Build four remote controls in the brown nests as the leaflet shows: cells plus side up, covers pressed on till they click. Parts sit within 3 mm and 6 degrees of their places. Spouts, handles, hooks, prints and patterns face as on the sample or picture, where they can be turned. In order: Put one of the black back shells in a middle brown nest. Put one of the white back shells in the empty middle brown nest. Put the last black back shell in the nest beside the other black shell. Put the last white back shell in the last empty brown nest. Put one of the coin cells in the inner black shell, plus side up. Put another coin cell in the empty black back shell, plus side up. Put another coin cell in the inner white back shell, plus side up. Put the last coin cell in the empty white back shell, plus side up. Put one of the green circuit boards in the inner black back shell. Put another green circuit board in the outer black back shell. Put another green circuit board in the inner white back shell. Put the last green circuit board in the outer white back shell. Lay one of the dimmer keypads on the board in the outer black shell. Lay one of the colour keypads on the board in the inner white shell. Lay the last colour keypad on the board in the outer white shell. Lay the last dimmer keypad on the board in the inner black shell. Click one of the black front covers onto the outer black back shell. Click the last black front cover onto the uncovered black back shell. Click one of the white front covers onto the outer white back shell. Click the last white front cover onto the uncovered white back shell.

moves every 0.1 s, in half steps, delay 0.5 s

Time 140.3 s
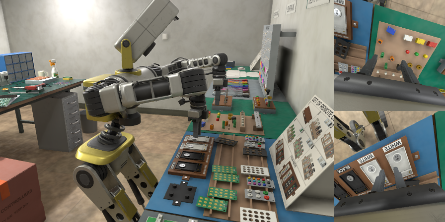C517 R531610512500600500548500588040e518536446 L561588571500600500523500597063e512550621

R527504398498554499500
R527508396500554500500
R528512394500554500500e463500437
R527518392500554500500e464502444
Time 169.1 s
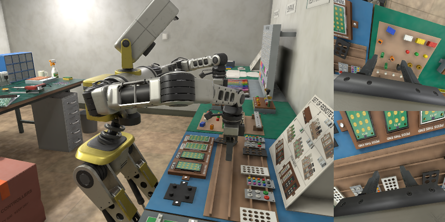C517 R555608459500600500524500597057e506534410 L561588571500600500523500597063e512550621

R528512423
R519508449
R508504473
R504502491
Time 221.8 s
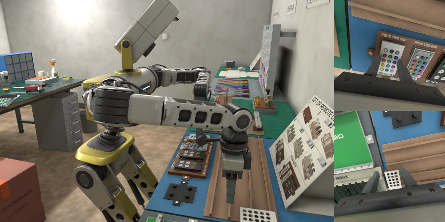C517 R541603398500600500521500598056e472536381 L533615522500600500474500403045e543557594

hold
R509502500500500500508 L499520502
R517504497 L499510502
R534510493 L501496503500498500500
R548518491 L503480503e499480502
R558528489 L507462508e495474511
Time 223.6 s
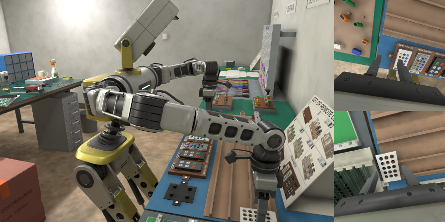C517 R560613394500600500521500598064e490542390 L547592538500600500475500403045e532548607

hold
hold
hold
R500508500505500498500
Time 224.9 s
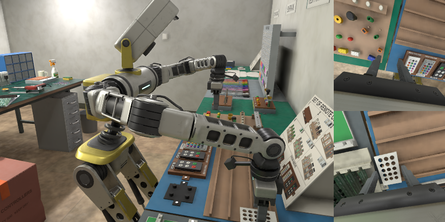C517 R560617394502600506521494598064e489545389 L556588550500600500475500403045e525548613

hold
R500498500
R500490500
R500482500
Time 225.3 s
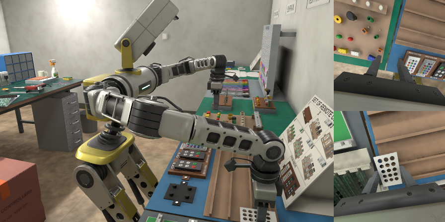C517 R560618394502600506521494598055e489545389 L556588550500600500475500403045e525548613

R498474504
R498472510
R492474527
R486480546
R479484570497502501500
R475484585e495472502
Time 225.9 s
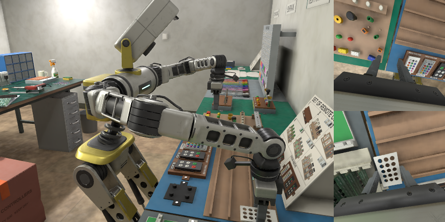C517 R560616394502600506521494598056e489544389 L556588550500600500475500403045e525548613

R473484593
R472486595
R471488599499500502500
R471490599
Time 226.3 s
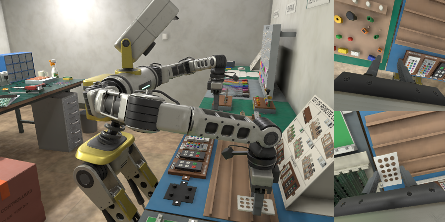C517 R558611399502600506521494598056e487541388 L556588550500600500475500403045e525548613

R470494600497502501500
R470496600e528478530
R470498600e534478537
R469502602499500502500
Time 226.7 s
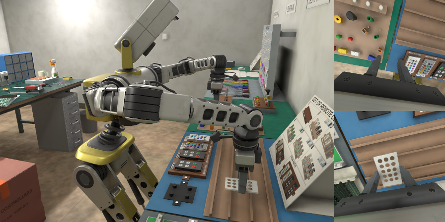C517 R553608418502600505522495597056e487536389 L556588550500600500475500403045e525548613

R470504605
R469508607
R469510607498502499500
R468512609
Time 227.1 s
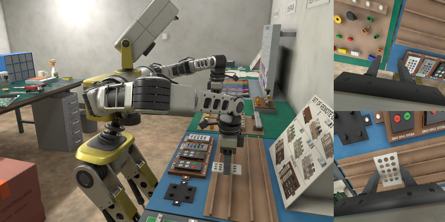C517 R546606440501600503523497597056e492532394 L556588550500600500475500403045e525548613

R467514610e544494582
R466516608499500502500
R469516602
R473518593
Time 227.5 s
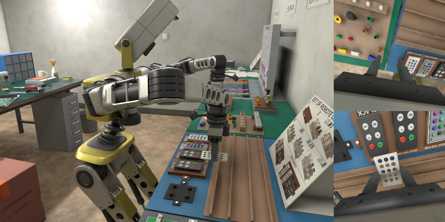C517 R540607462500600502523498597056e501530405 L556588550500600500475500403045e525548613

R480516568
R488512541
R496508518
hold
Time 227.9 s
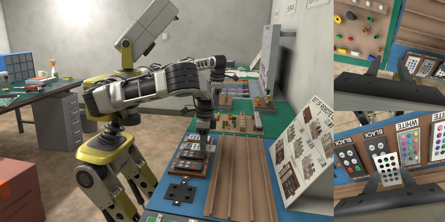C517 R533610485500600500524500597056e510529422 L556588550500600500475500403045e525548613

R500502500
hold
hold
hold
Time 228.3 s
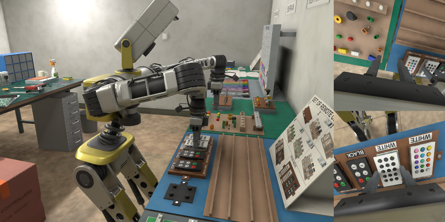C517 R528613501500600500524500597056e515531435 L556588550500600500475500403045e525548613

R500504500500502500500
R500506500
R500508500
R500508500
hold
R501502498500500500506
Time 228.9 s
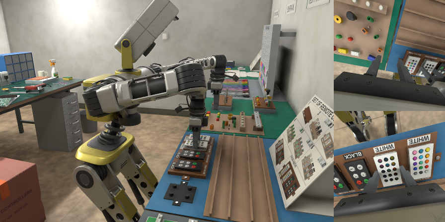C517 R528614501500600500524500597056e515532436 L556588550500600500475500403045e525548613

hold
hold
R500494500
R499488502
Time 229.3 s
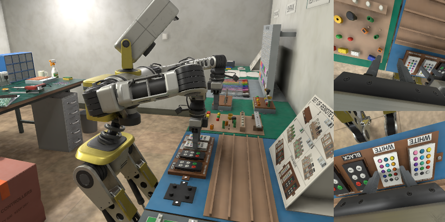C517 R528615501500600500525500597056e516532436 L556588550500600500475500403045e525548613

R499488502
R498496499
hold
R500500500
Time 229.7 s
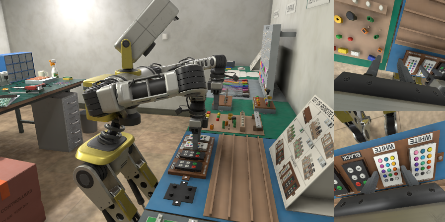C517 R528616501500600500525500597062e516533436 L556588550500600500475500403045e525548613

R500500500500500500483
hold
R500500500
hold
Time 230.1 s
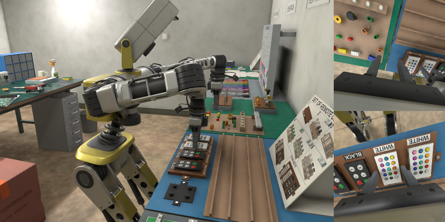C517 R528614501500600500525500597062e515532435 L556588550500600500475500403045e525548613

hold
R500506500
R500512500
R500518500
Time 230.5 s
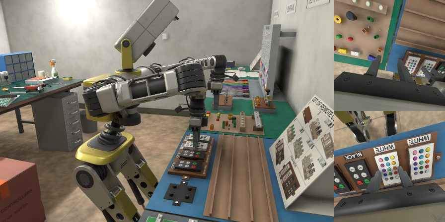C517 R528614501500600500525500597045e515532435 L556588550500600500475500403045e525548613

R500522500
R500528500
R500530500
R500530500
hold
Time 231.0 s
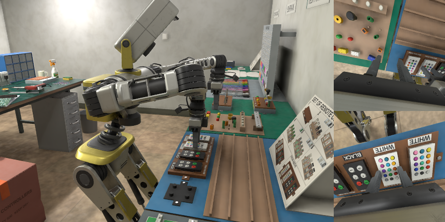C517 R528615501500600500525500597045e516532436 L556588550500600500475500403045e525548613

hold
R500522500
R500510500
R500496500
R499478497500500500535e495480498
R501452492
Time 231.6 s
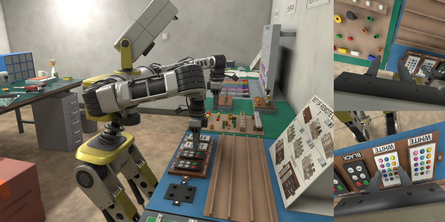C517 R528615501501600500525500597045e516533436 L556588549501600500475500403045e525548613

R503436484 L500500500
R507430470
R510430458
R511442452
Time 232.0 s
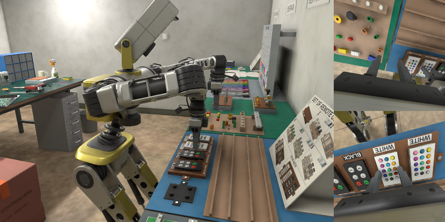C517 R528614501500600500525500597045e516533436 L556588550500600500475500403045e525548613

R510460454
R507478466
R504492482
R501498492
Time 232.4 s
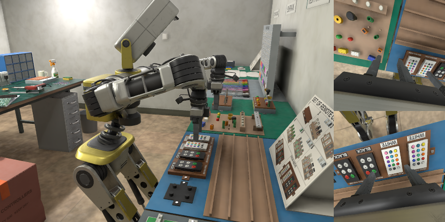C517 R529601496500600500525500597080e512526431 L556588550500600500475500403045e525548613

hold
hold
hold
hold
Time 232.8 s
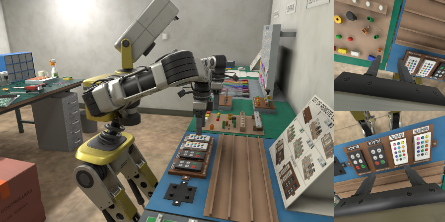C517 R531593488500600500525500597080e508522422 L556588550500600500475500403045e525548613

hold
hold
hold
hold
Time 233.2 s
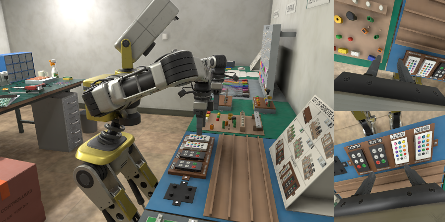C517 R531593487500600500525500597080e507522421 L556588550500600500475500403045e525548613

hold
hold
hold
hold
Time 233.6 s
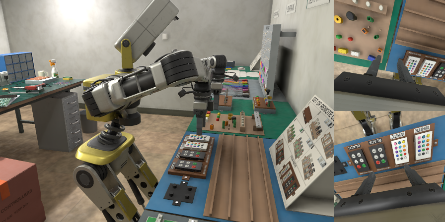C517 R531593487500600500525500597080e508522421 L556588550500600500475500403045e525548613

hold
hold
hold
hold
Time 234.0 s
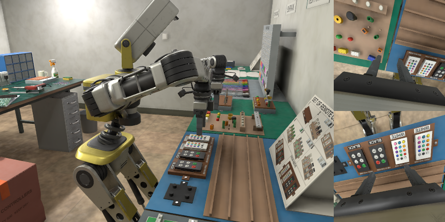C517 R531593487500600500525500597080e508522421 L556588550500600500475500403045e525548613

done
